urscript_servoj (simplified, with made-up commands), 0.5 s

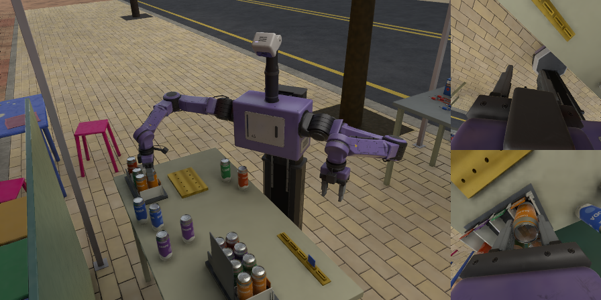R joints 123 84 53 106 61 101 -140, 448 -443 127, 0 1 -100, 78 63 1, 49. L joints 146 100 52 129 -30 -142 84, 350 390 227, 0 0 -100, -6 -100 0, 53. Torso joints 738. Base. Camera 1459 656 1057, -73 -48 -49, -52 85 -6
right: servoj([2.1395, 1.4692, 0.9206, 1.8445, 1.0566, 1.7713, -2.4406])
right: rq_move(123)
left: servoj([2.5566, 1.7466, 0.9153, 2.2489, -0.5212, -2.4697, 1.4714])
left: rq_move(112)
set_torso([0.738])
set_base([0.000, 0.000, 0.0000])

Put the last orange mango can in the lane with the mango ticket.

right: servoj([2.1209, 1.4695, 0.9085, 1.8439, 1.0652, 1.7295, -2.4229])
right: rq_move(144)
left: servoj([2.5569, 1.7442, 0.9141, 2.2486, -0.5218, -2.4676, 1.4714])
set_base([0.000, 0.000, 0.0003])
